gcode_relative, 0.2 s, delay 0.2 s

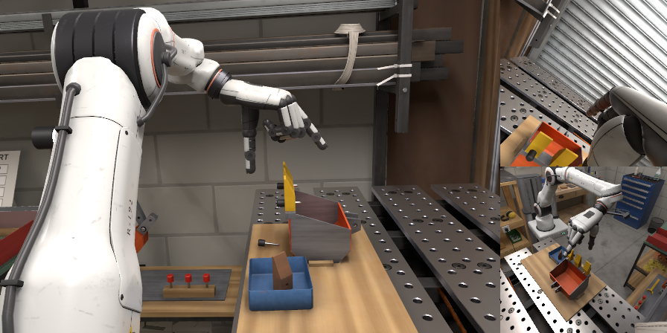R 720 -100 1183, 2 -29 -96, 10 -95 29, 99, tips 21 -16 175, 21 148 176, 9 62 106, -14 57 94, -30 55 85. Base. Camera -135 -185 1373, 95 18 -24, 18 -98 -5

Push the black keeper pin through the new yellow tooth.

G91 G1 X-1.1 Y13.5 Z0.7 A-1.9 B3.3 C4.5 S74.6
M100 (thumb) 0.5 6.9 -0.8
M100 (index) 0.0 -6.6 0.1
